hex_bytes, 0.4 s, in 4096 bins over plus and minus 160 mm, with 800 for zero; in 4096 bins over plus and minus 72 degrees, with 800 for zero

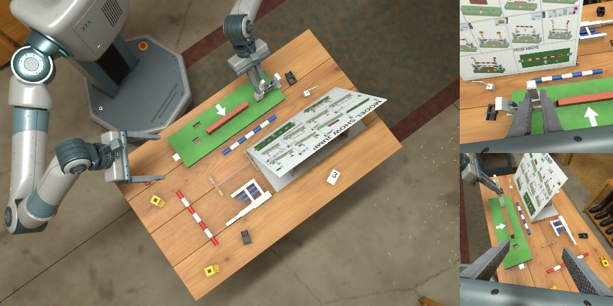R -204 1140 151, 63 77 9, 14 0 -99, 106. L 113 1326 417, 33 82 -47, -81 -1 -58, 16. Base. Camera 2292, 0 99 14, 100 -1 0

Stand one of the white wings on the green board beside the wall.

8008008008008008002B97B97FF856800800800FF4800800800
